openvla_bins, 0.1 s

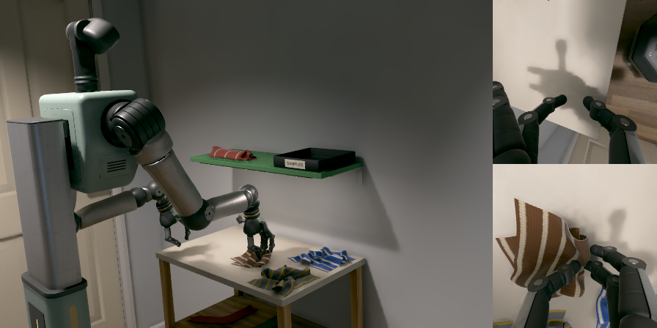R 51 330 1929, 20 93 30, 69 -35 63, 0, tips 0 0 141, 23 32 147, 0 16 148, -23 32 146. L -252 297 2007, 37 85 37, -65 52 -55, 25, tips 0 22 145, 23 -103 129, 0 -20 147, -23 -103 129. Base. Camera 701, -6 -98 -18

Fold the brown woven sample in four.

128 128 128 128 128 128 69 128 118 129 128 130 128 128 131 127 128 130 128 128 128 128 128 128 128 49 128 128 128 128 128 128 128 128 128 128 128 128 128 128 128
